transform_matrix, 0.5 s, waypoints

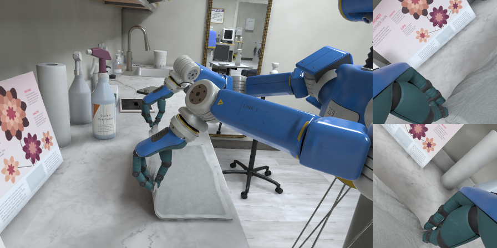R 677 -154 1013, 1 -1 -100, 100 9 1, 0, tips 14 37 125, 21 51 126, 2 49 125. L 641 227 1012, 0 0 -100, -99 -10 -1, 0, tips 17 -36 125, 22 -52 126, 8 -51 126. Base. Camera 595 762 1349, -4 -94 -34, -100 1 8
right matrix: -0.091 0.996 0.010 0.677 0.996 0.091 -0.008 -0.154 -0.009 0.009 -1.000 1.013; gripper: 0.000; thumb: 0.014 0.037 0.125; index: 0.021 0.051 0.126; middle: 0.002 0.049 0.125
left matrix: 0.101 -0.995 0.005 0.641 -0.995 -0.101 0.003 0.227 -0.003 -0.005 -1.000 1.012; gripper: 0.000; thumb: 0.017 -0.036 0.125; index: 0.022 -0.052 0.126; middle: 0.008 -0.051 0.126
base: 0.000 0.000 0.000

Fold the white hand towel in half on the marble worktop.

right matrix: -0.091 0.996 -0.002 0.567 0.996 0.091 -0.001 -0.165 -0.001 -0.003 -1.000 0.977; thumb: 0.020 0.074 0.106; index: 0.019 0.027 0.113; middle: 0.005 0.037 0.118
left matrix: 0.101 -0.995 -0.002 0.531 -0.995 -0.101 0.003 0.213 -0.004 0.002 -1.000 0.977; thumb: 0.020 -0.071 0.108; index: 0.019 -0.028 0.113; middle: 0.005 -0.040 0.119
